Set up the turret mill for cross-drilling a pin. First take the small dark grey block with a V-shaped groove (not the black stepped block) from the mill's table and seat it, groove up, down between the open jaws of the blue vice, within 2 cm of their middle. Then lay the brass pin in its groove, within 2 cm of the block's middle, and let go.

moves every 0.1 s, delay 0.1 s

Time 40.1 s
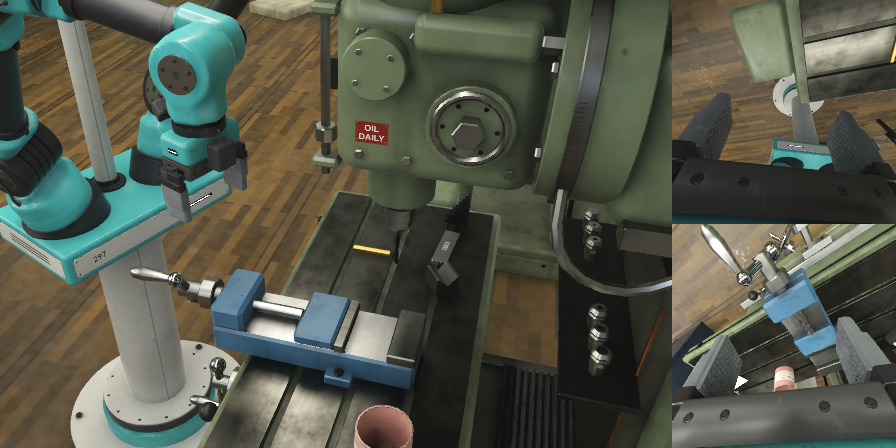C535 R454623445500600500562500579094 L540624542500600499438499422094

hold
R502502503498495501500
R506505509495486503500
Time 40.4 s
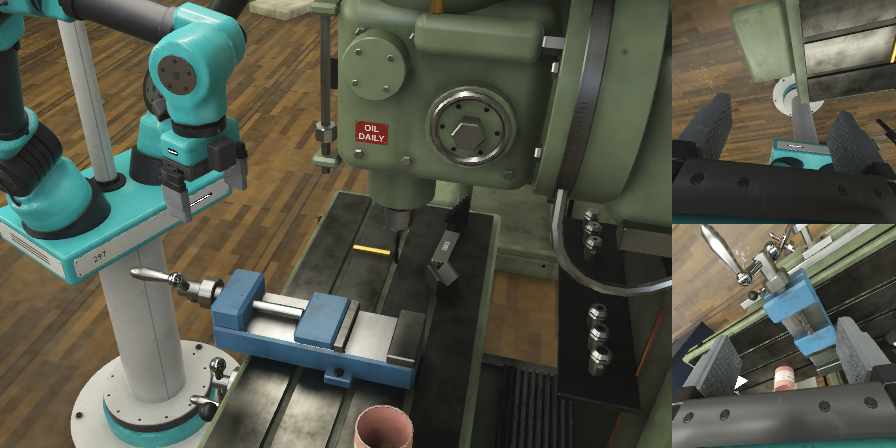C535 R454623445500600500561500579094 L540624542500600499438500422094

R512508517493476505500
R518512524491469508500
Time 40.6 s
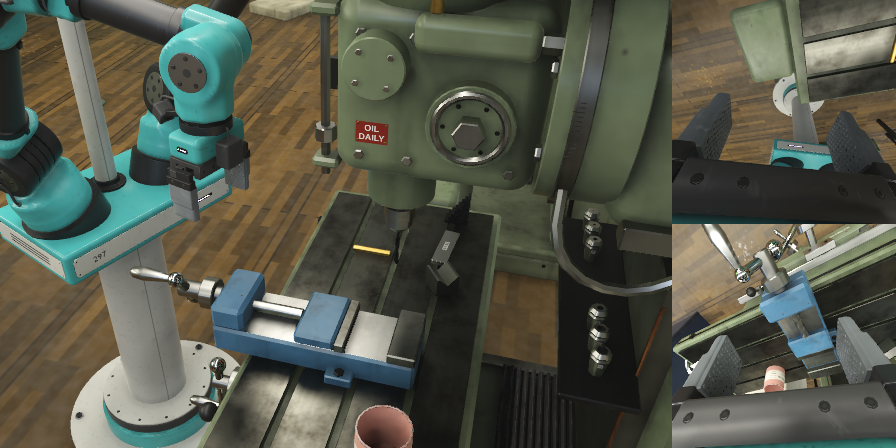C535 R456625447497600495550506587094 L540624542500600500438500422094

R523516530489463510500
R526519534489458511500
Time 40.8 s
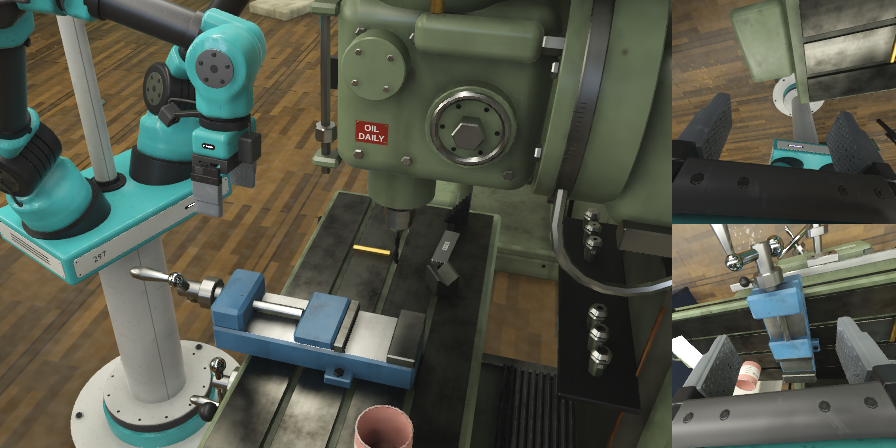C535 R461627453493599487526515596094 L540624541500600500438500422094

R528519537489456512500
R530519537489456514497
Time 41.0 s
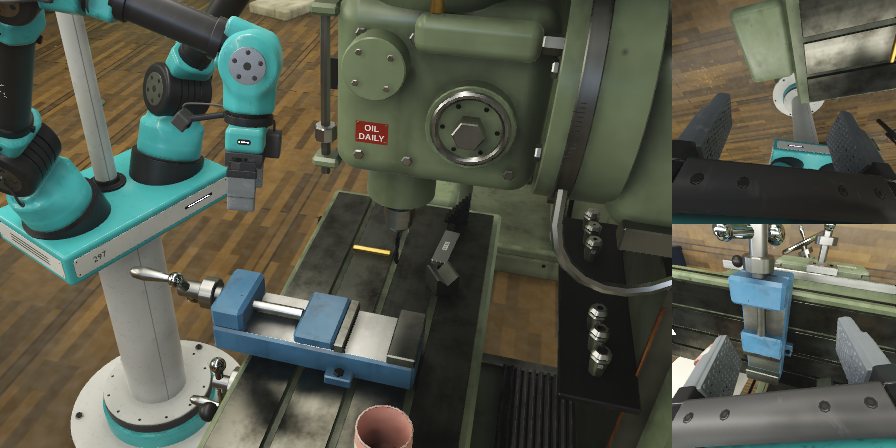C535 R466632461491597476492524597094 L540624541500600500438500422094

R532519535489457514500
R534520532489458514500
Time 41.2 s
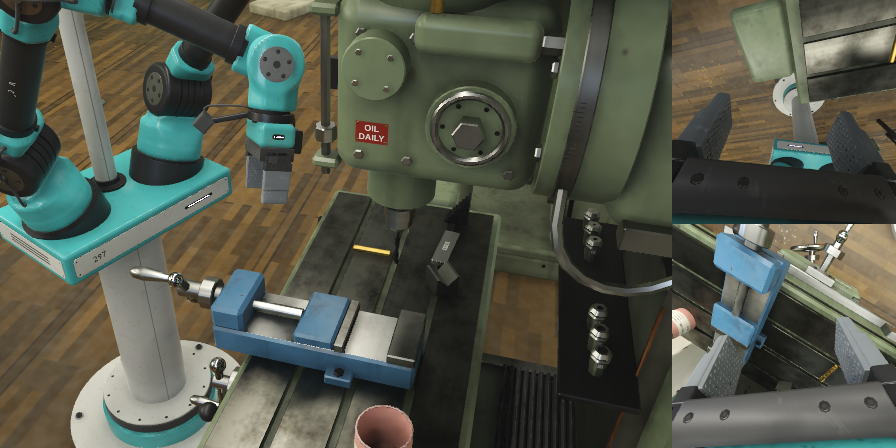C535 R473636469490593464457529586091 L540624541500600500438500422094

R537519528489460513500
R541519524490461513497
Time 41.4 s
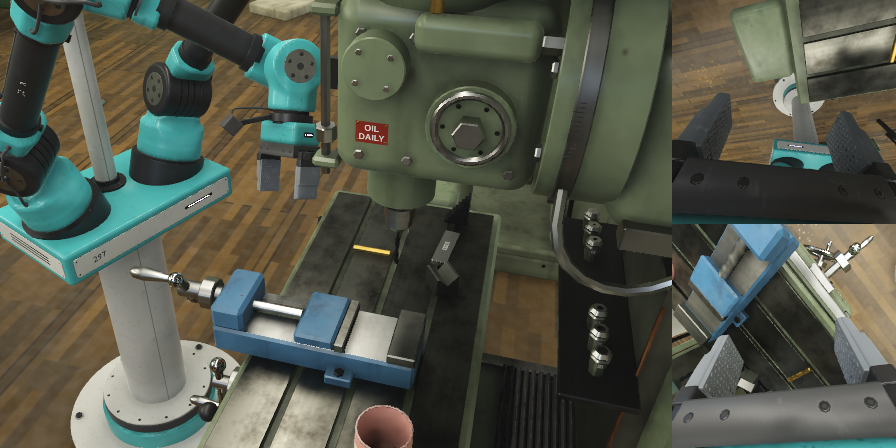C535 R481640475493589454430529566091 L540624541500600500438500422094

R544519517490464513500
R546518510489467512500
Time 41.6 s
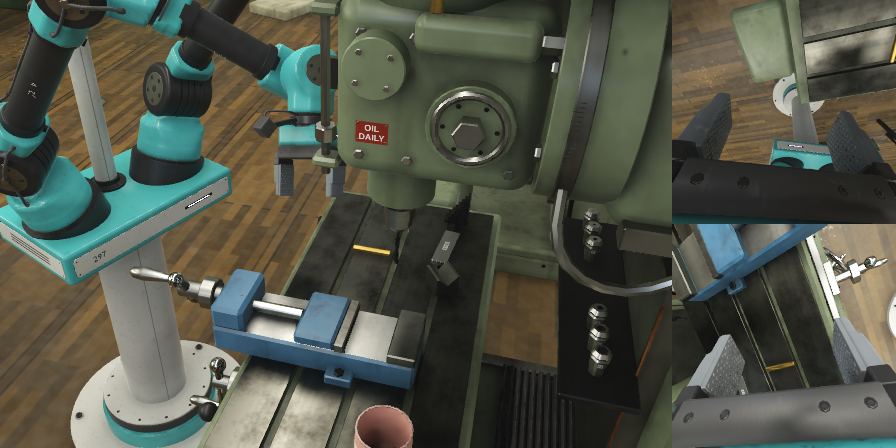C535 R490644480499584446412525540088 L540624542500600500438500422094

R547516502489469511500
R548514495489471510496
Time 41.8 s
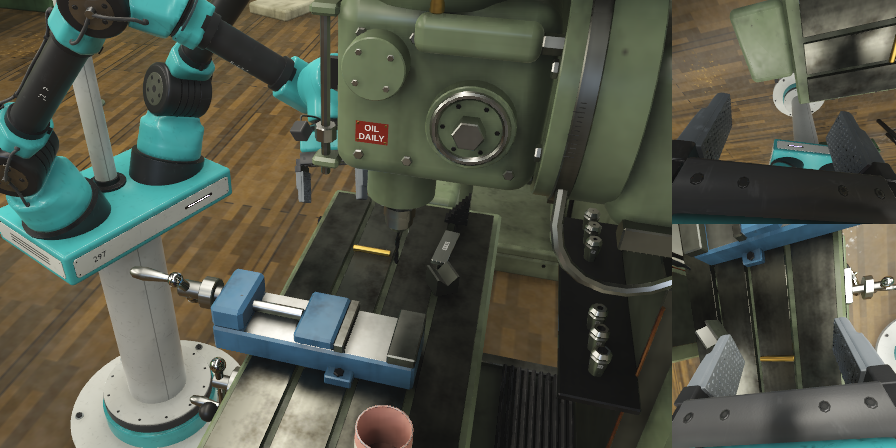C535 R500648482505580440403518515088 L540624542500600500438500422094

R547513489488474510500
R547513486488475510497
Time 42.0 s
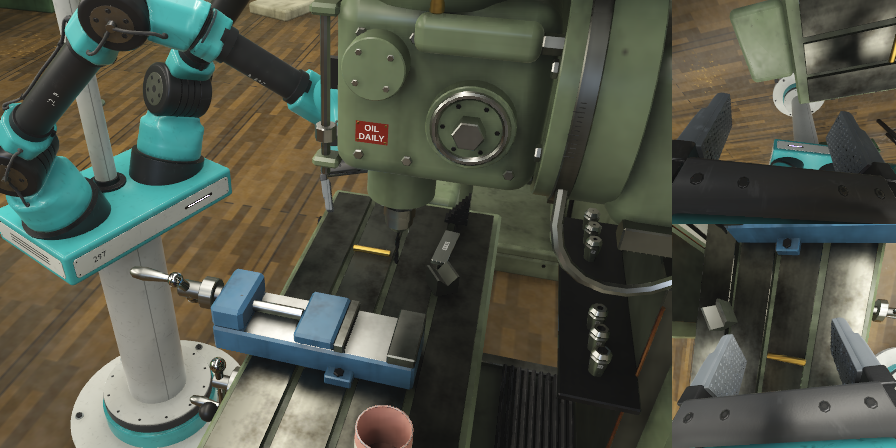C535 R511651481512575436401510493084 L540624542500600500438500422094

R547512484491481507500
R547512484495491502497
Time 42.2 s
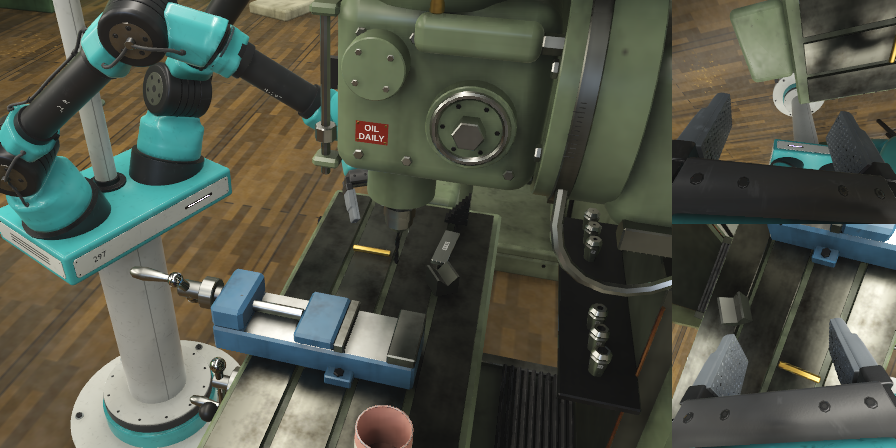C535 R521654478519571432403501475081 L540624542500600500438500422094

R543511485
R539510487500501499500
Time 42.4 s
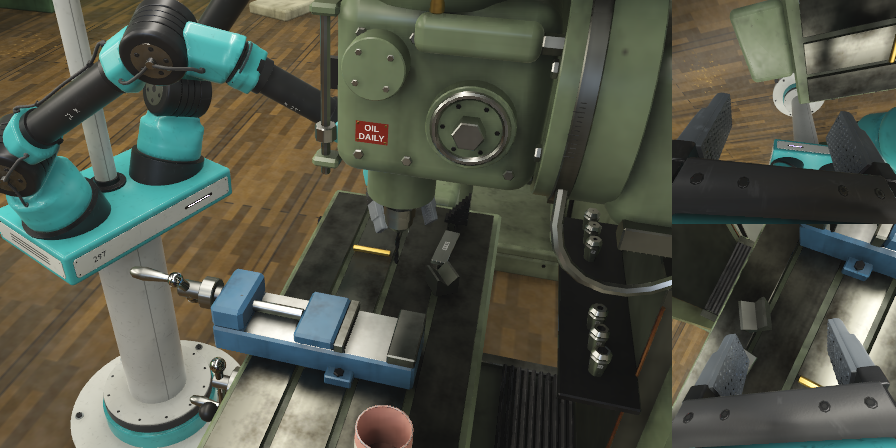C535 R531656475521570431405499470078 L540624542500600499438500422094

R531507490
R522505492
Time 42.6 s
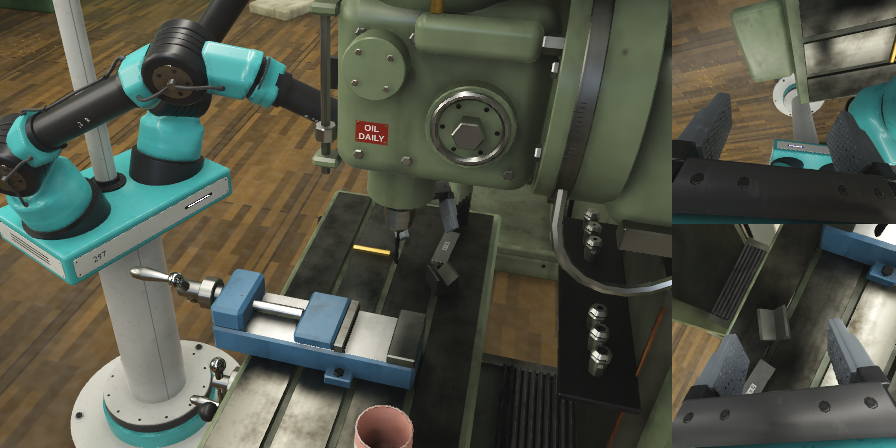C535 R539659473520570431404499471078 L540624541500600499438500422094

R512501494
R504500497500500499497
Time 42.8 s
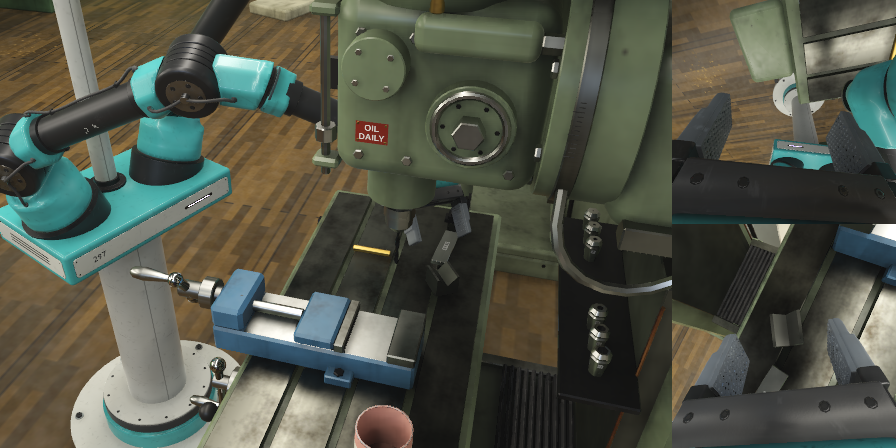C535 R543659471520570431404499471078 L540624541500600500438500422094

R500500499500500499497
hold
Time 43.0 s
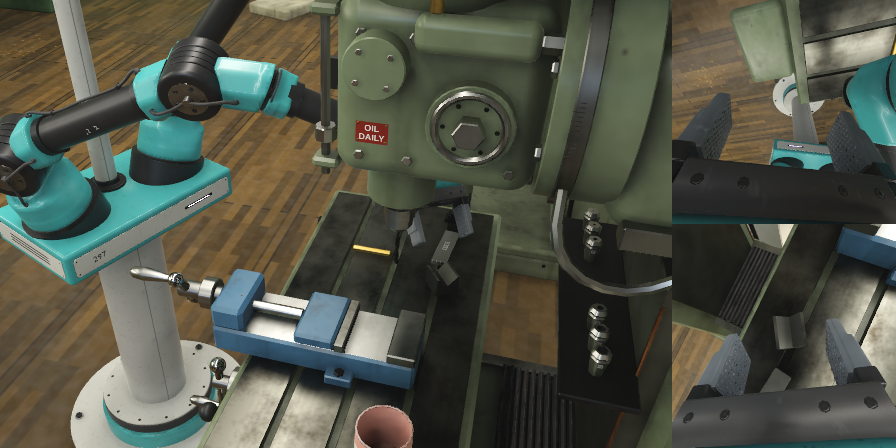C535 R544659471521570431404500471075 L540624541500600500438500422094

hold
hold
R502508494500500500496
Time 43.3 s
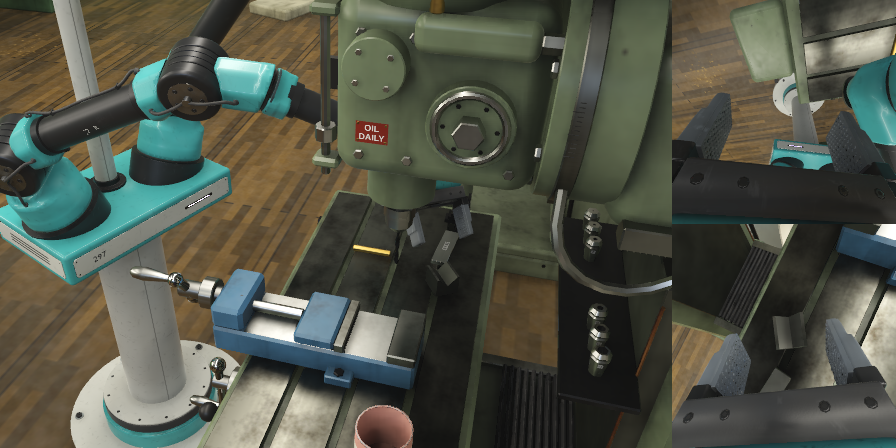C535 R544660471521570431404500471075 L540624542500600499438500422094

R503517489500500500489
R503525488
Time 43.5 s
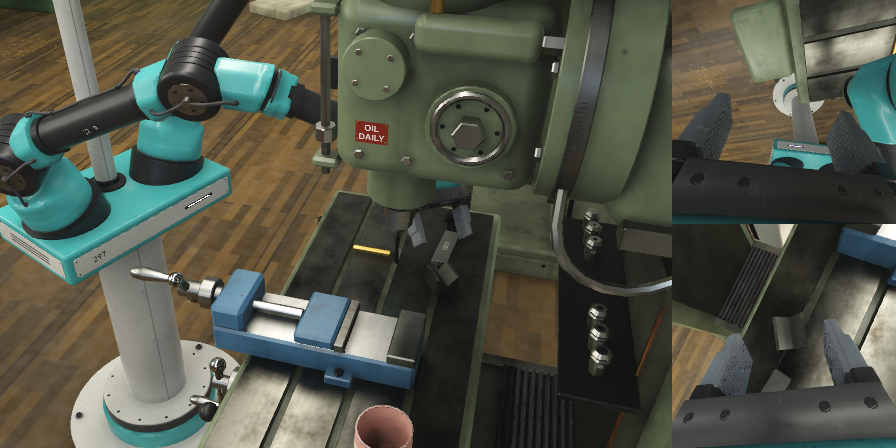C535 R544662469521570431404500471067 L540624542500600499438500422094

R502527490
R501527494
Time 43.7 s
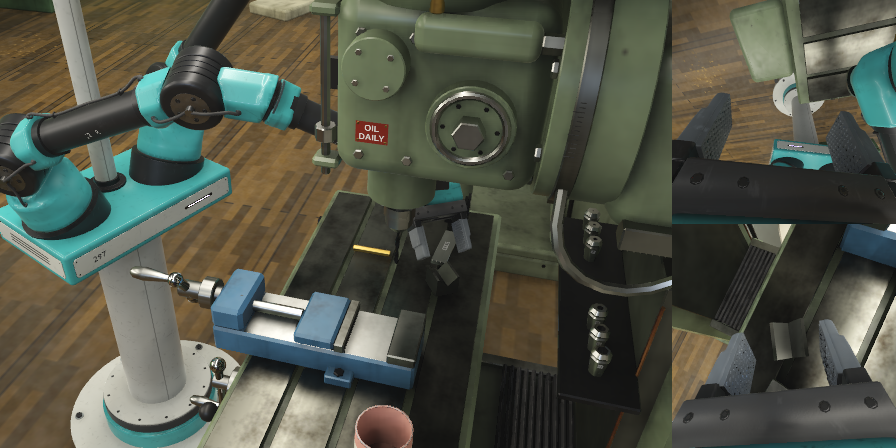C535 R544666467521570431404500471064 L540624542500600499438500422094

R500522497
R500511500
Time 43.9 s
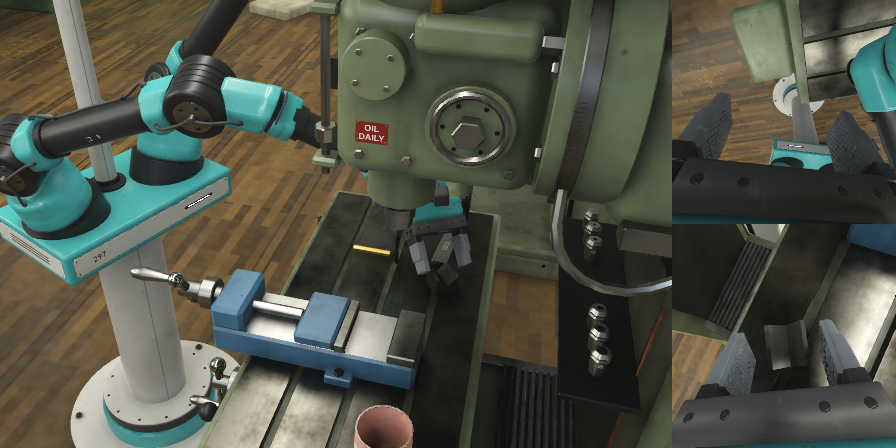C535 R545672466521570431404500471064 L540624541500600499438500422094

R500504500500500500497
R500500500500500500497
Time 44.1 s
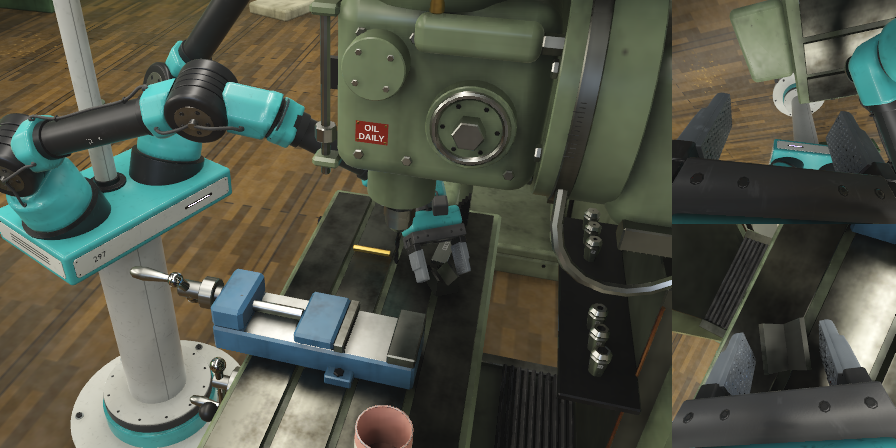C535 R545675466521570431404500471064 L540624541500600500438500422094

R500500500
hold
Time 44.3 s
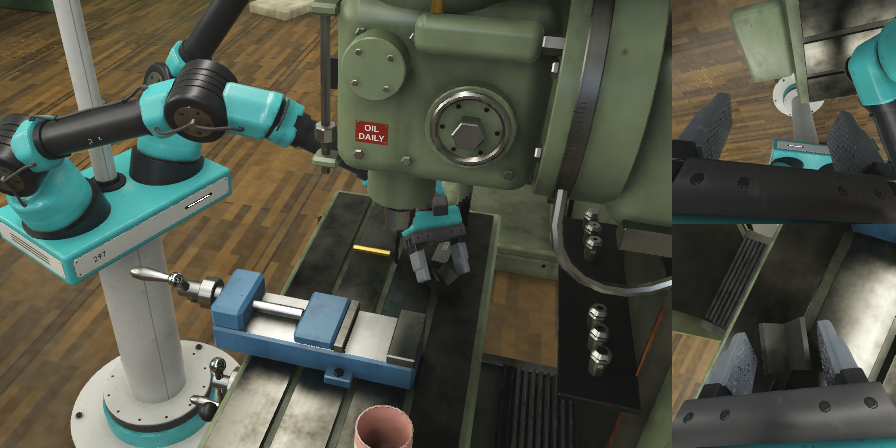C535 R545675466521570431404500471061 L540624541500600499438500422094

hold
hold
R500500500500500500460
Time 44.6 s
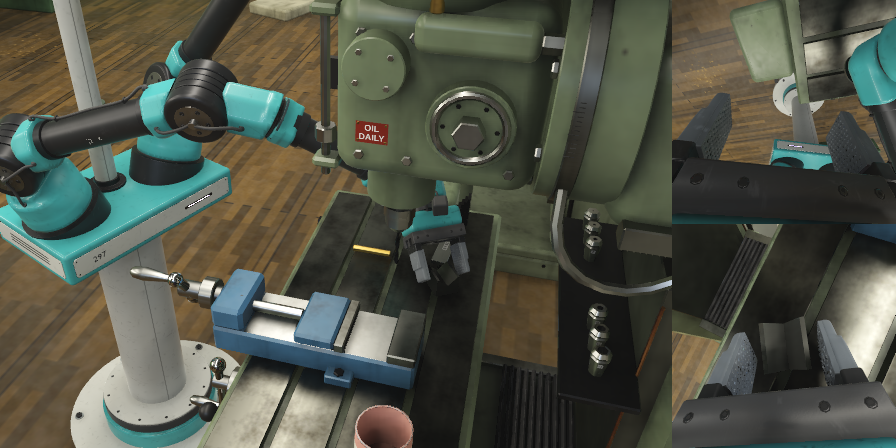C535 R545675466521570431404500471061 L540624542500600499438500422094

R500500500500500500460
R500500500500500500460
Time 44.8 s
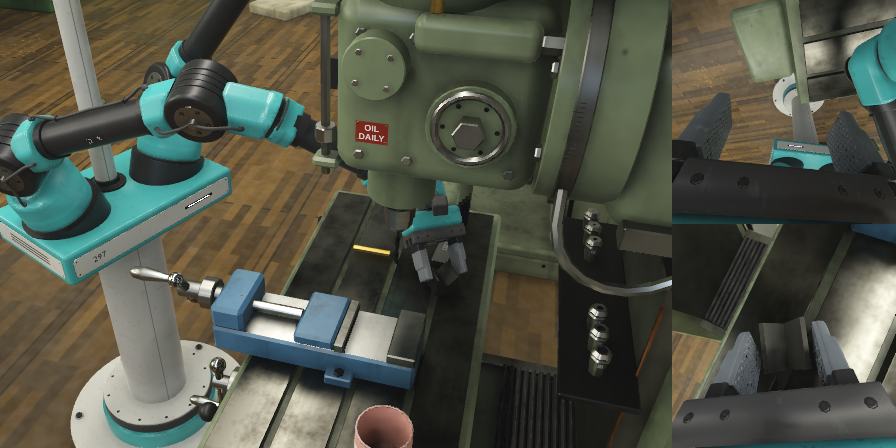C535 R545675466521570431404500471048 L540624542500600499438500422094

R500500500500500500460
R500500500500500500490
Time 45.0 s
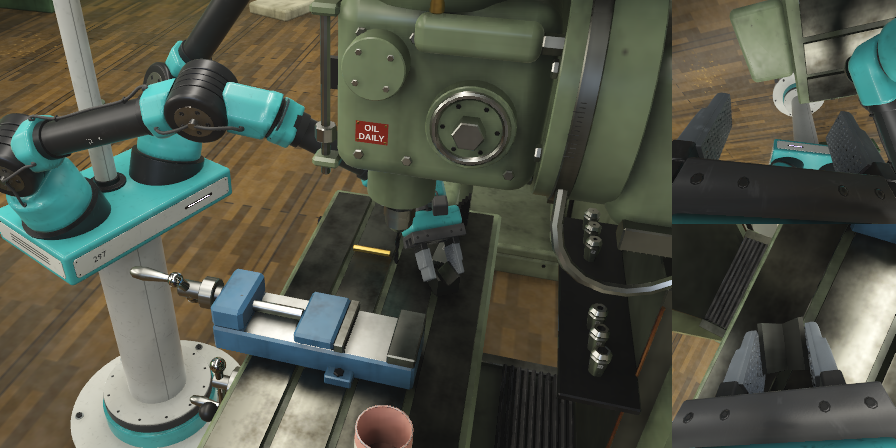C535 R545675466521570431404500471040 L540624542500600500438500422094

R500500500500500500490
R499495500500500500490
R495486500
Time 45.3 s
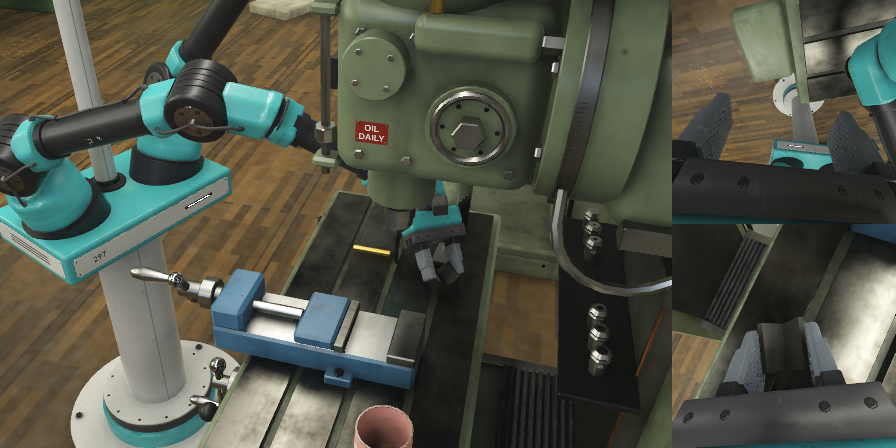C535 R544674466521570431404500471040 L540624542500600500438500422094

R489473502501496501500
R483462506503488503500
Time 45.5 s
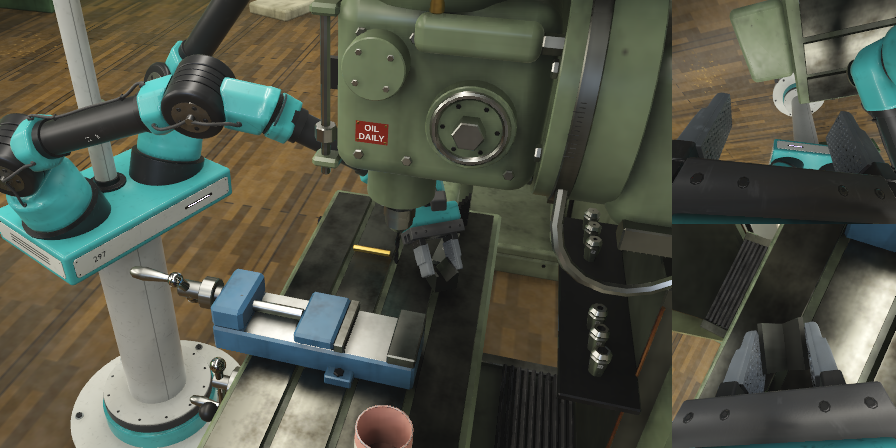C535 R543671466521570432404500470040 L540624542500600499438499422094

R476460511505483505500
R469466517505480507500
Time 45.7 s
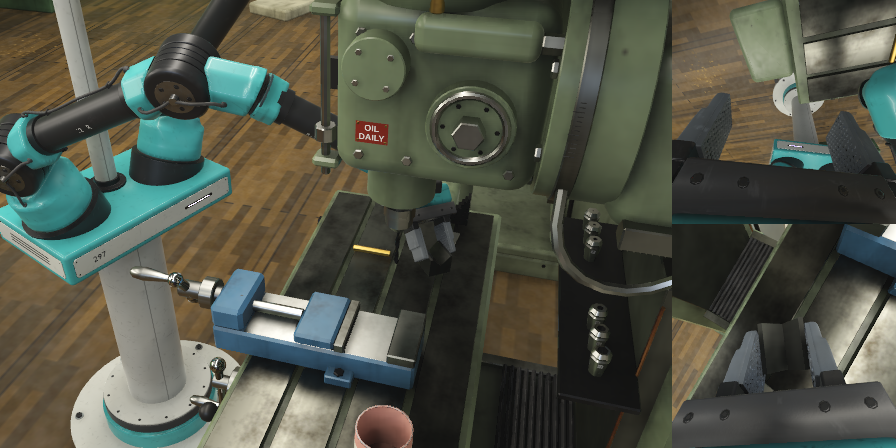C535 R537661468528573438410498457040 L540624541500600499438499422094

R463474523504479508500
R459480527504478508500
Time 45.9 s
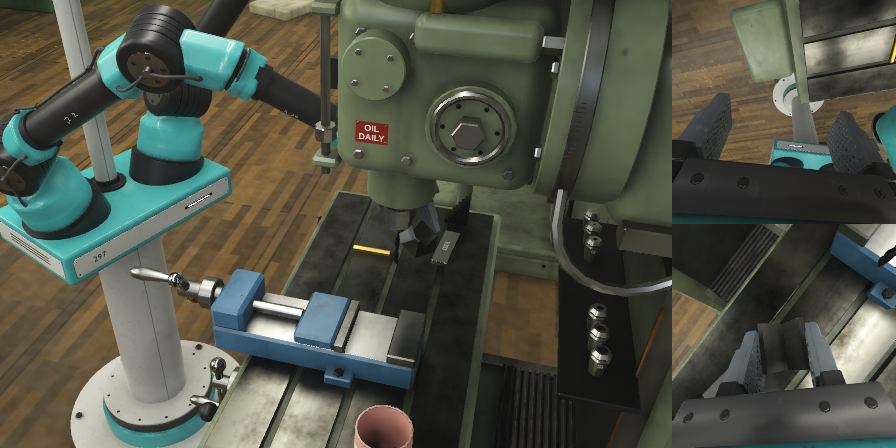C535 R532656472532576443416495447040 L540624542500600500438499422094

R456484528505478508500
R455487525505480507500
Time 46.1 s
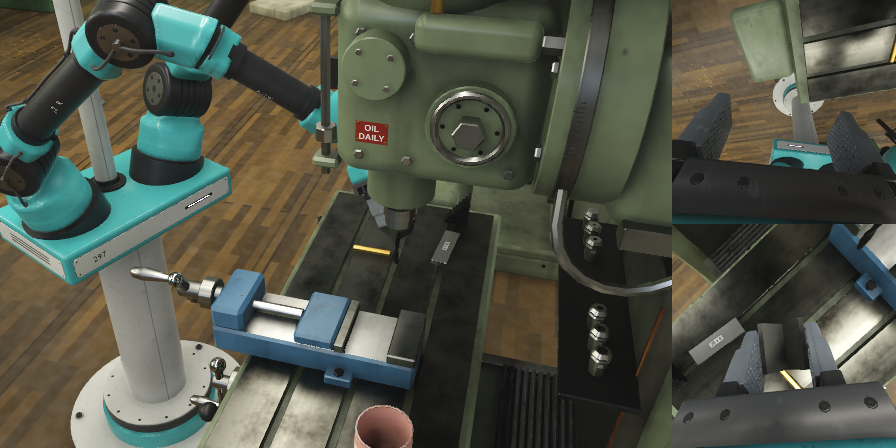C535 R523652478536579451426492433040 L540624542500600500438499422094

R455490512504482505500
R456494493504485503500
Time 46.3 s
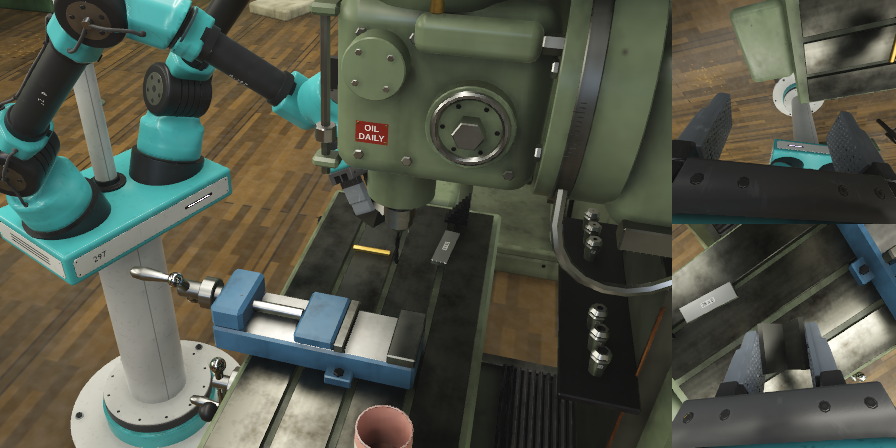C535 R513650483539582459437491423040 L540624542500600499438499422094

R462500474505489501500
R471504461504492499500
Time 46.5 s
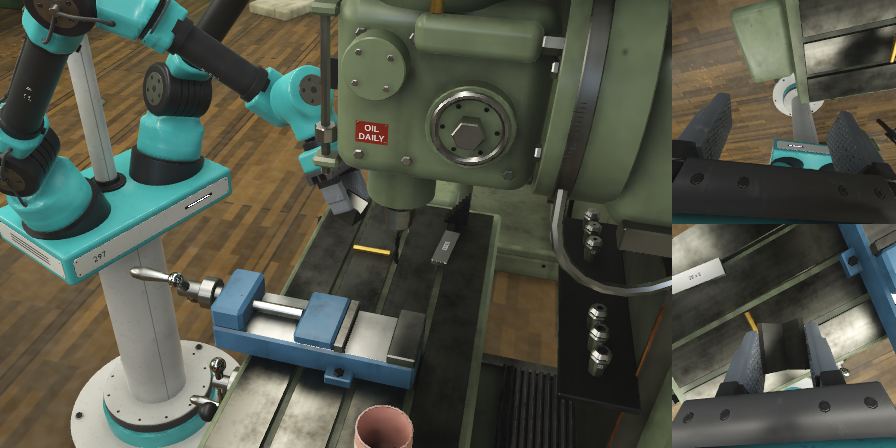C535 R504649480542584466445493417040 L540624541500600499438499422094

R481506453503494498500
R488506451503495496500
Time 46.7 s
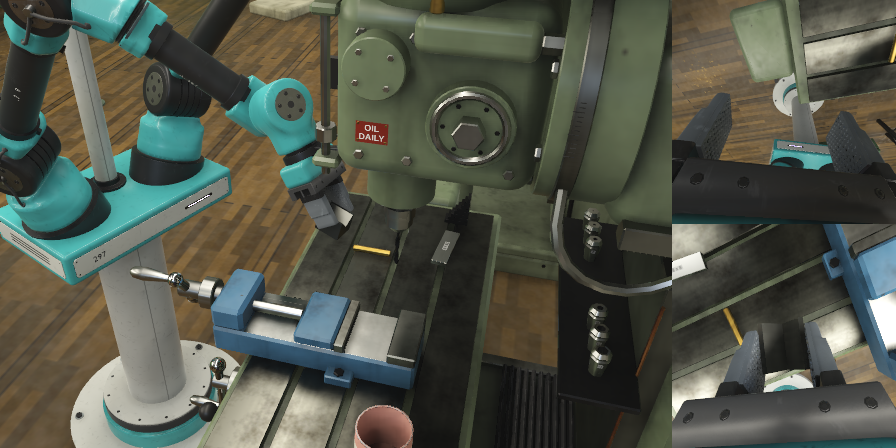C535 R498650470544585471450496414040 L540624542500600499438499422094

R495506451501495494500
R503505451499495493500
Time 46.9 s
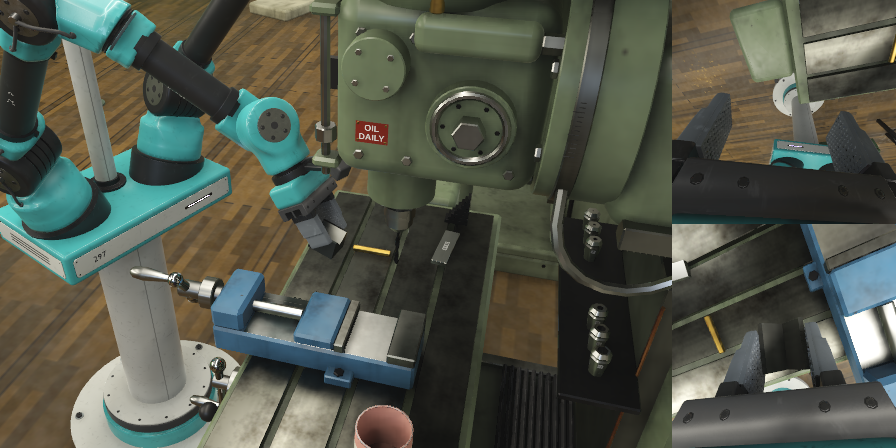C535 R496652460548584474453500412040 L540624542500600499438499422094

R511504453498495492500
R518503455497495491500
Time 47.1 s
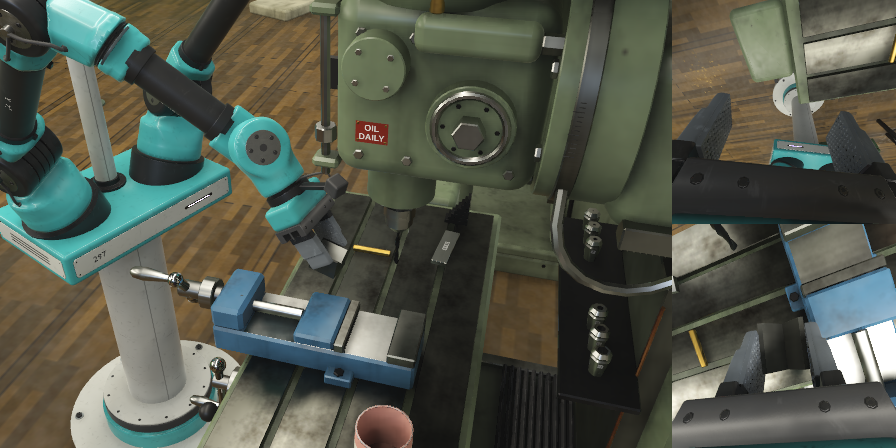C535 R498653449554581475457501410040 L540624541500600499438499422094

R522501457495495490500
R525501459494494490500
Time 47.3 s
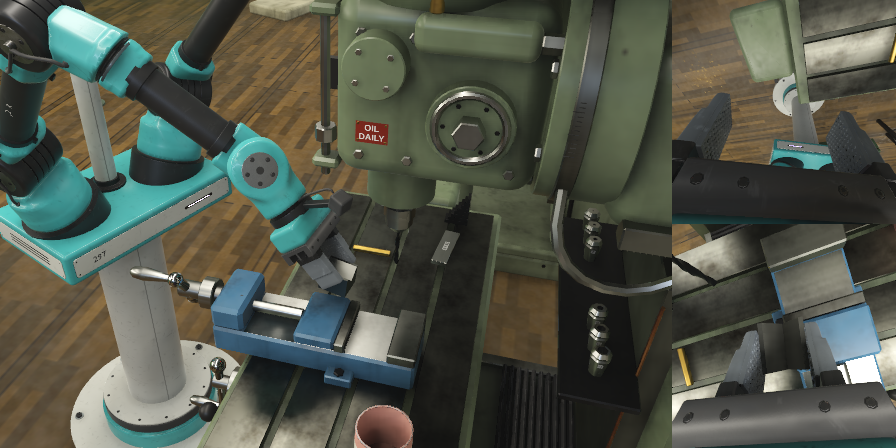C535 R502654439560576476460502408040 L540624541500600499438500422094

R521501465495495492500
R515500476498497497500
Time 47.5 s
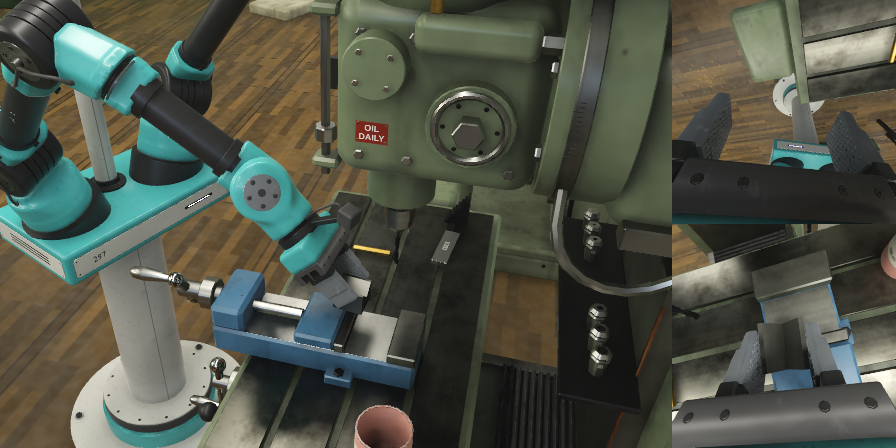C535 R507655431566571475465501406040 L540624541500600499438500422094

R510499485
R507499495500499500500
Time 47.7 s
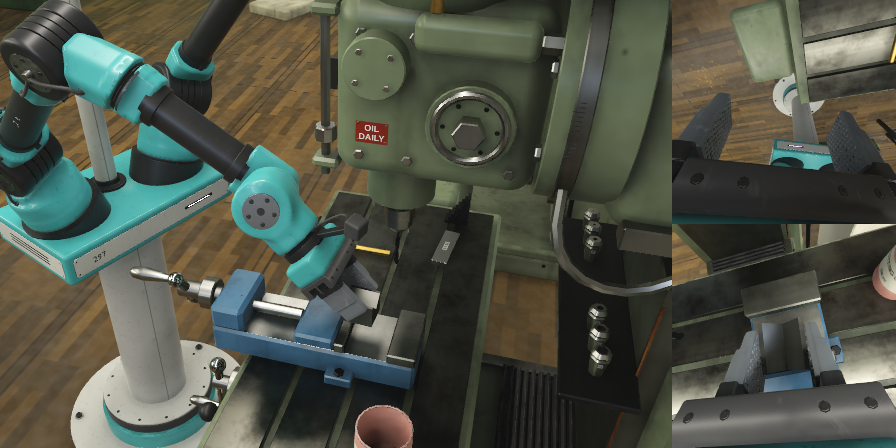C535 R509655426568569476466500406040 L540624541500600500438500422094

hold
hold
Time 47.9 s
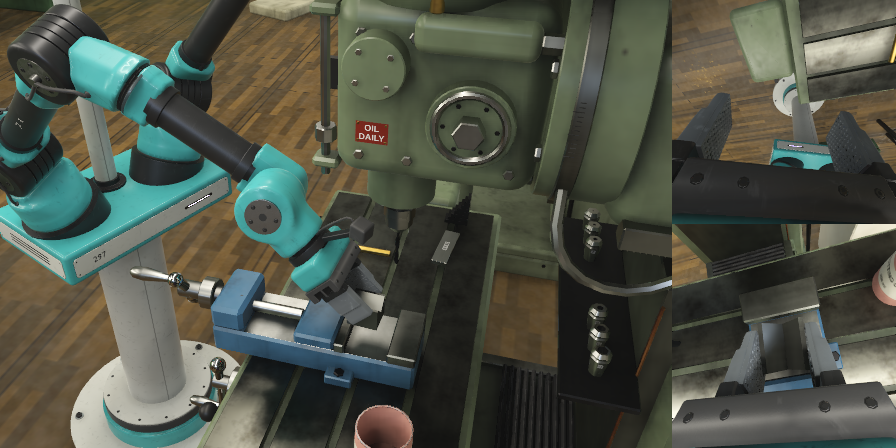C535 R510655425568569476467500406040 L540624541500600500438500422094

R500499500
hold
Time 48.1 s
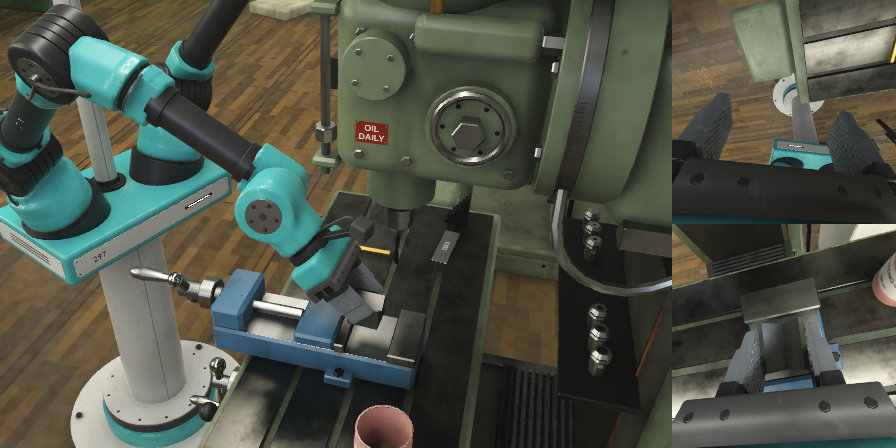C535 R510655425568569476467500406040 L540624541500600500438500422094

R501500500
R505505500
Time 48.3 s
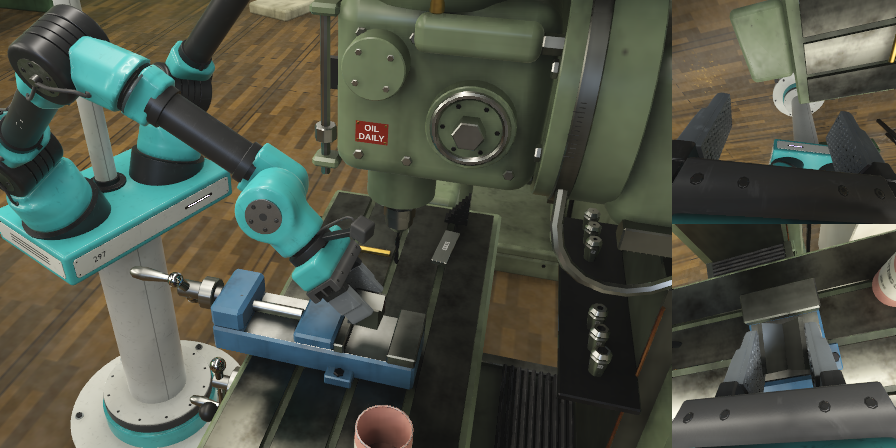C535 R511655425568569476467500406040 L540624542500600500438500422094

R509511500
R508515500
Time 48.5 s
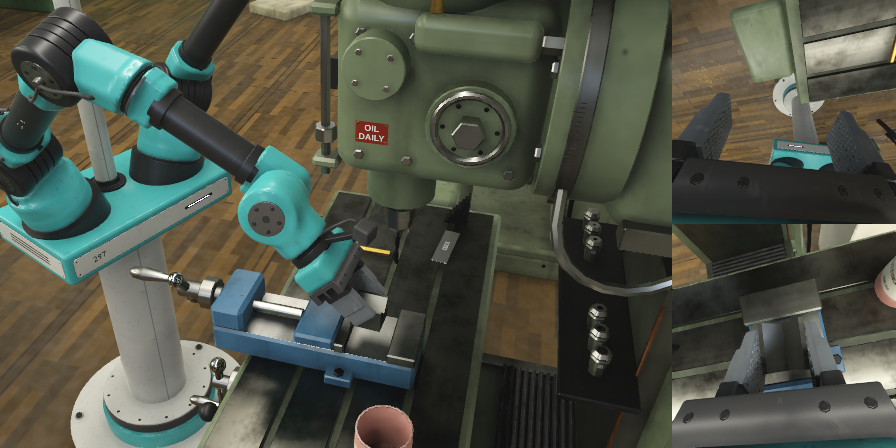C535 R513657425568570476467500406040 L540624542500600500438500422094

R504516500
R501513500
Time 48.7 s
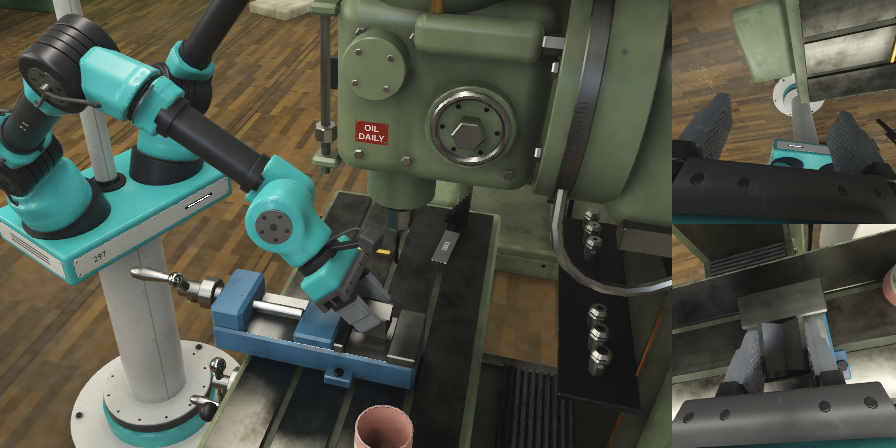C535 R514661425568570476467500406040 L540624541500600500438500422094

R500508500
R500503500
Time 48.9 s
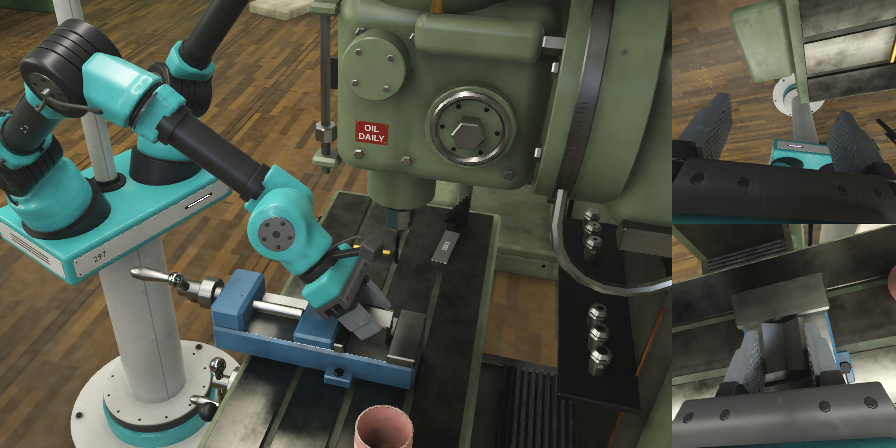C535 R514663425568570476467500406040 L540624541500600500438500422094

hold
R499500500
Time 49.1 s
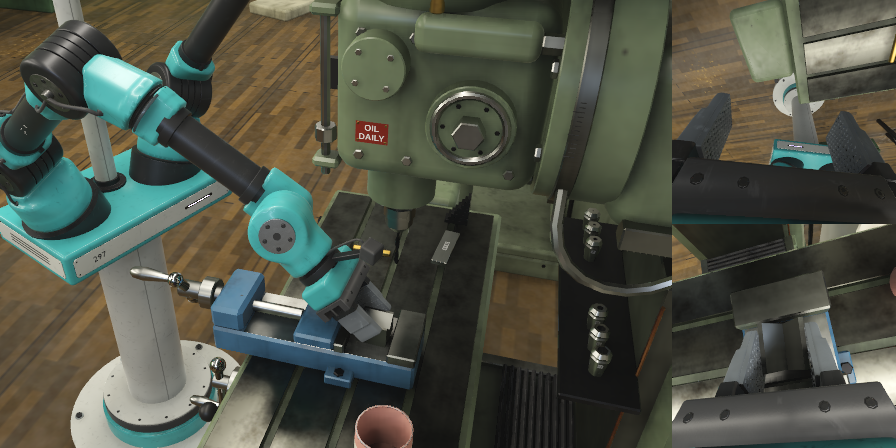C535 R514663425568569476467500406040 L540624542500600499438500422094

hold
hold
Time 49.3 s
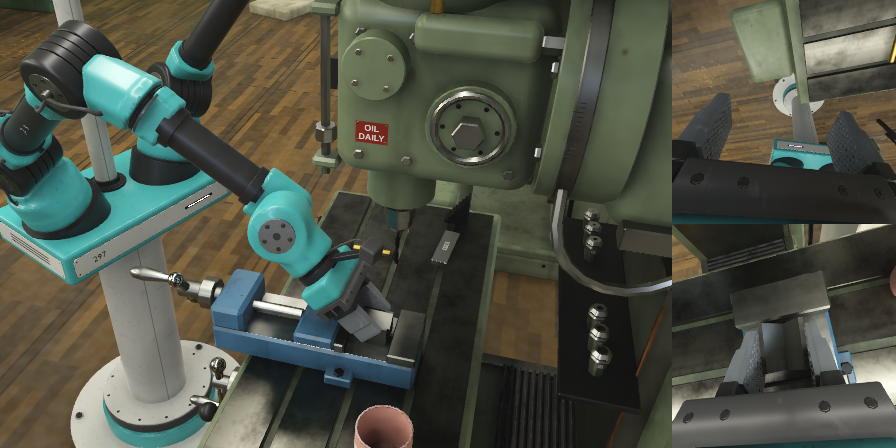C535 R514663425568569476467500406040 L540624542500600499438500422094

R500501500500499500518
hold
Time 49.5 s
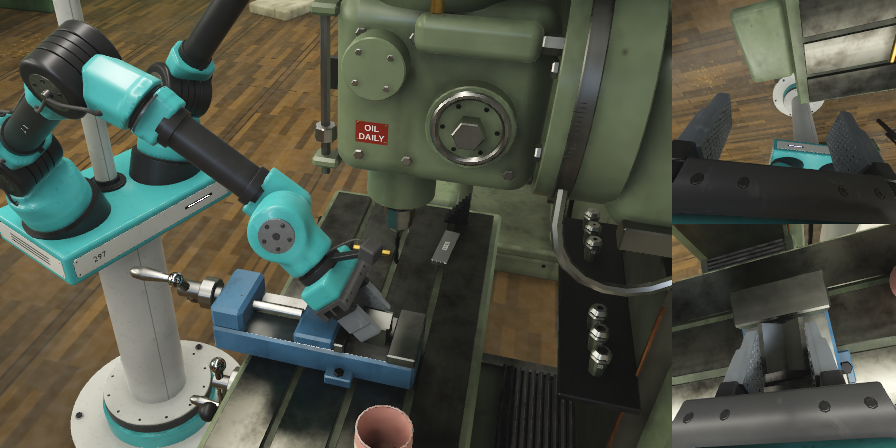C535 R514663425568569476467500406041 L540624542500600499438500422094

hold
hold
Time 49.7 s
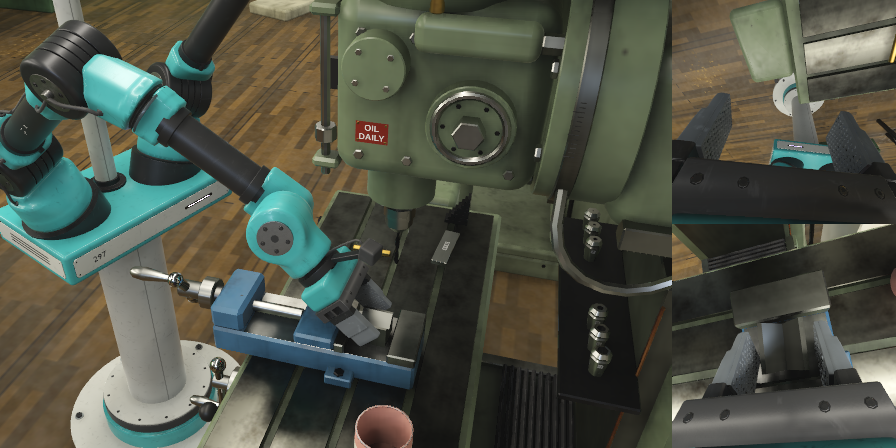C535 R514664425568569477468500405058 L540624542500600499438500422094

R500498500
R497490501
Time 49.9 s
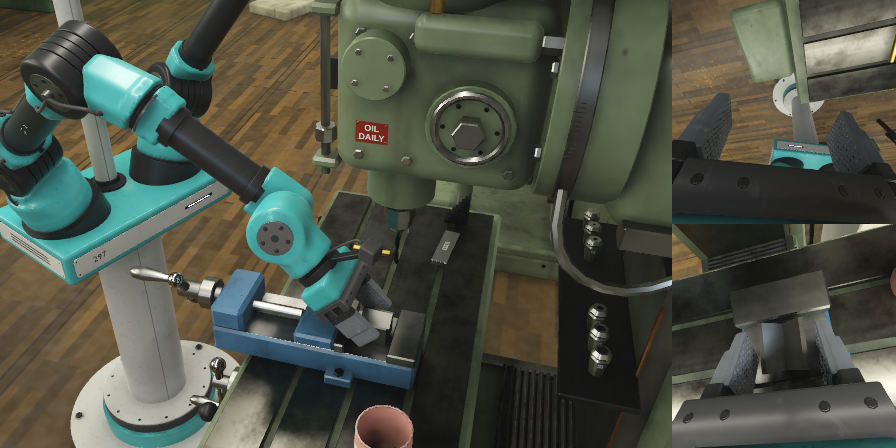C535 R514664425568569477468500405058 L540624542500600499438500422094

R492480504
R480477512500500501500
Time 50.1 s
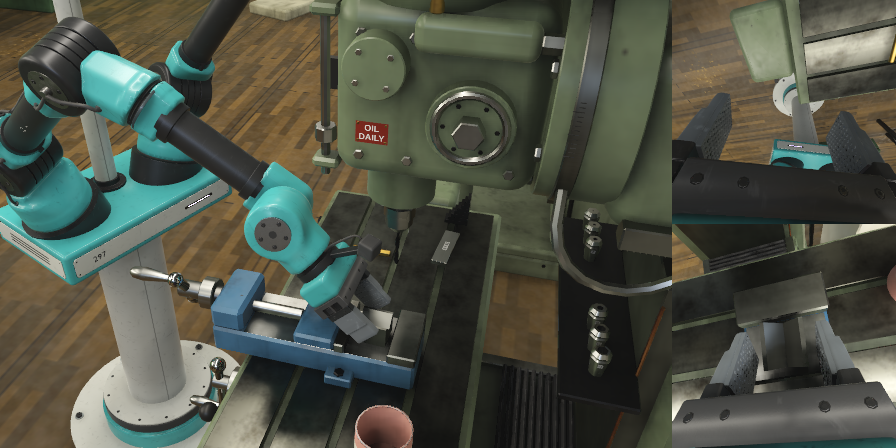C535 R513661425568569477468500405058 L540624542500600500438500422094

R468479521500499501497
R464485532501499503500
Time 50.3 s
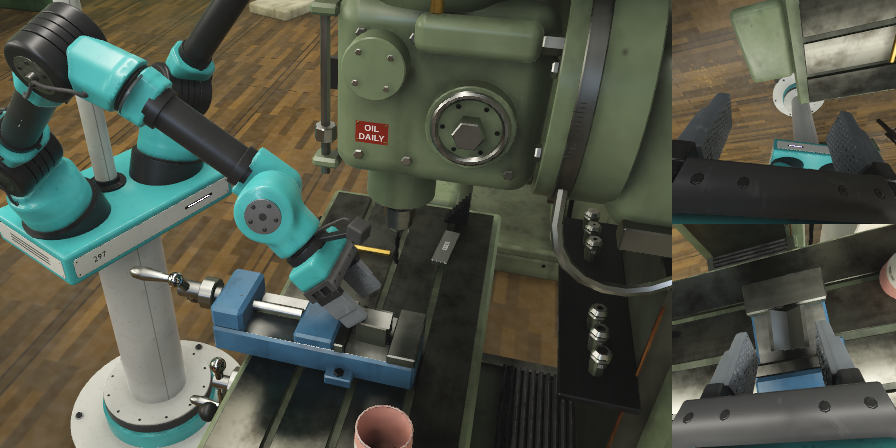C535 R508656429568570477468500405058 L540624542500600499438499422094

R467493541502499506496
R481498550502498505500
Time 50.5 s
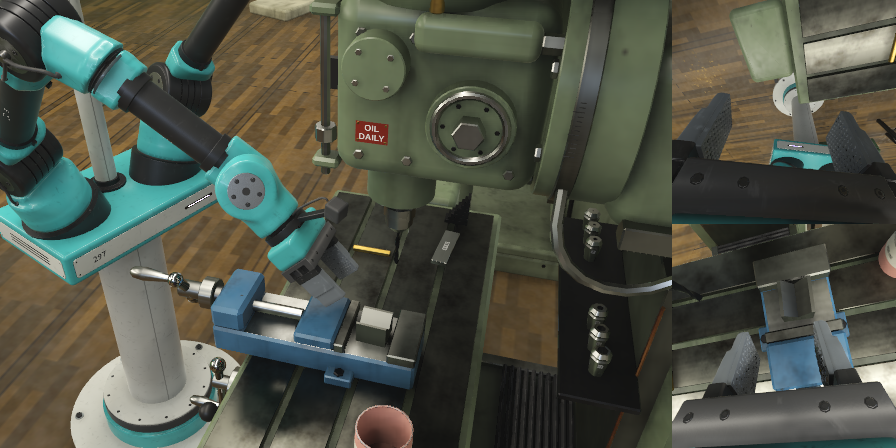C535 R500653436566572478468500405052 L540624541500600499438499422094

R495501554501498504500
R507504556500497503500
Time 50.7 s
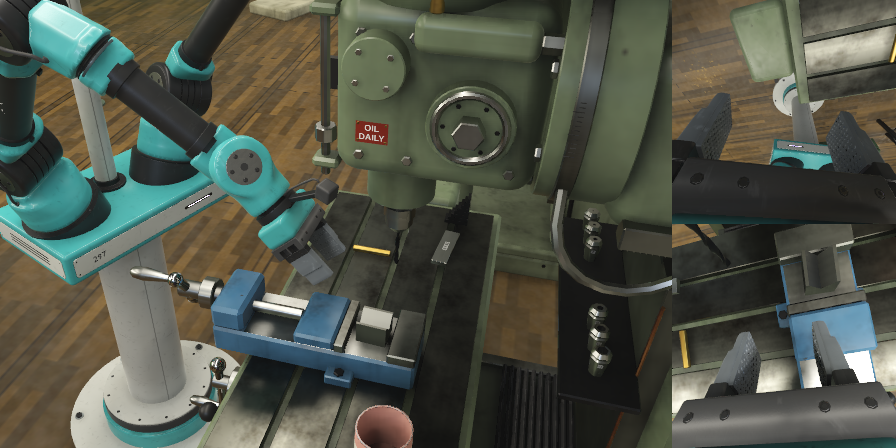C535 R497652447564574479470500405052 L540624542500600499438499422094

R513505555500496501495
R517507554500496500500
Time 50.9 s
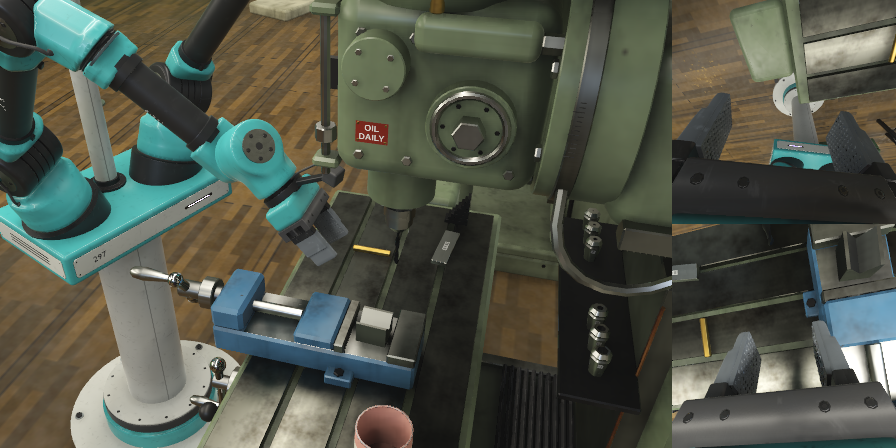C535 R499653459563576480472498404048 L540624541500600500438500422094

R519510552500497500500
R521515549501497499500
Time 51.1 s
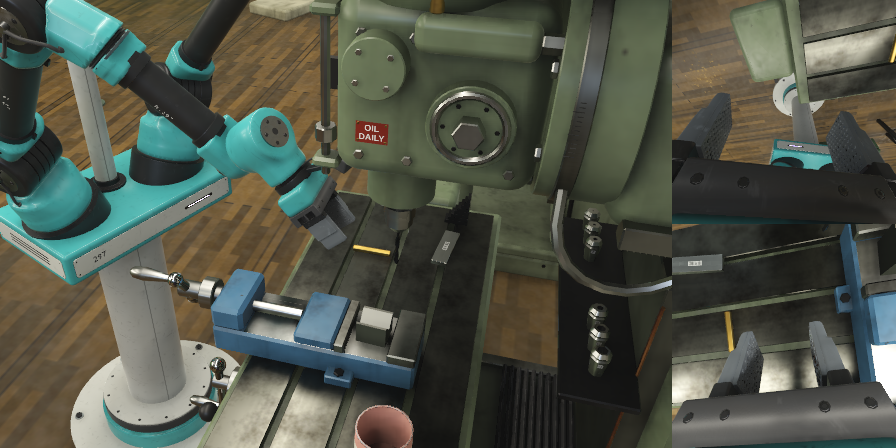C535 R503654470563576482474498403047 L540624541500600500438500422094

R521517544501497499497
R517515533501498499500
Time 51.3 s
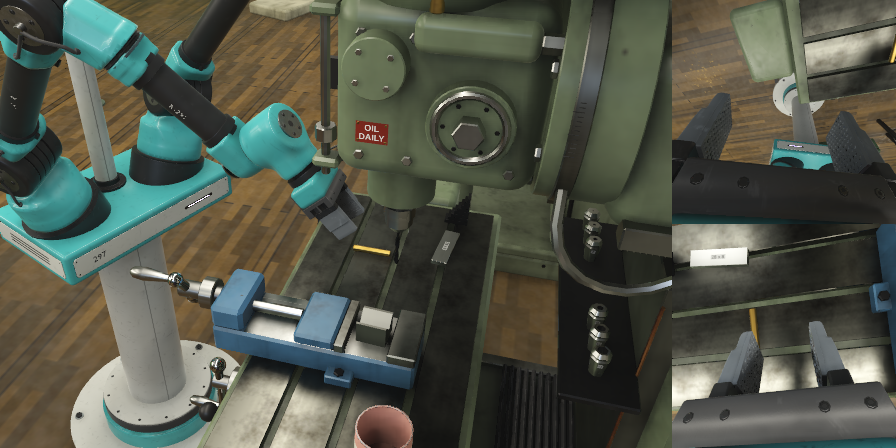C535 R507658481564575483476499403045 L540624541500600500438500422094

R512511521501499498500
R507507511
